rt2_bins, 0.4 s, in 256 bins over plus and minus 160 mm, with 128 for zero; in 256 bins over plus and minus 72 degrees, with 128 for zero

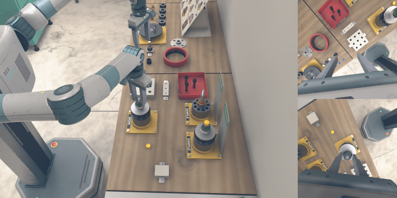R 638 -14 176, 0 0 -100, -81 58 0, 42. L 638 306 251, 0 0 -100, -51 -86 0, 80. Base. Camera 783 -798 1094, -8 65 -76, 100 5 -6

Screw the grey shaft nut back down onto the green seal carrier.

0 128 128 128 128 128 210 171 128 128 128 128 128 128 95 128 128 128
